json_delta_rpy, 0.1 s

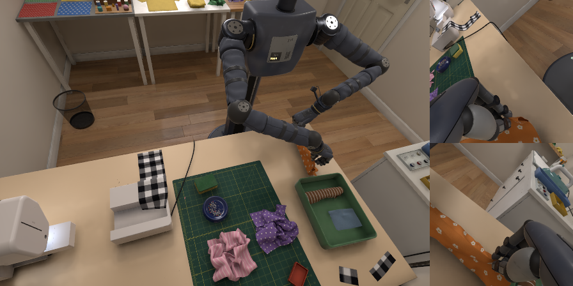R 518 101 848, 6 6 -100, 3 100 7, 0, tips 15 39 125, 22 51 126, 3 48 126, -13 47 121, -28 49 109. L 314 108 846, 0 8 -100, 3 100 8, 0, tips 15 -37 125, 24 -48 125, 3 -48 126, -13 -47 122, -28 -49 109. Base. Camera 874 -573 1677, -54 23 -81, 28 96 8

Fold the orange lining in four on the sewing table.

{"right": {"position": {"x": 0.0, "y": -6.8, "z": -5.4}}, "left": {"position": {"x": -0.4, "y": -6.7, "z": -5.2}}}
